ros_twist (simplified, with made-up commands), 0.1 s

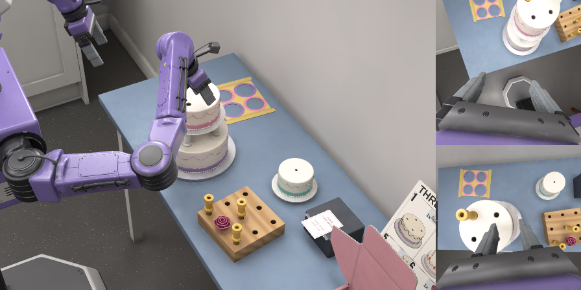R 584 -95 279, 41 7 -91, 18 -98 0, 46. L 376 147 334, 32 -16 -93, -44 -90 1, 94. Base. Camera -41 -1410 1474, 33 65 -69, 89 -45 1

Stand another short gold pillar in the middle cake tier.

right_twist: {linear: {x: -0.078, y: -0.197, z: -0.086}, angular: {x: 0.00, y: 0.01, z: -0.17}}
right_gripper: {position: 0.046}
left_twist: {linear: {x: 0.000, y: 0.000, z: 0.000}, angular: {x: 0.00, y: 0.00, z: 0.00}}
left_gripper: {position: 0.094}
cmd_vel: {linear: {x: 0.000, y: 0.000}, angular: {z: 0.00}}
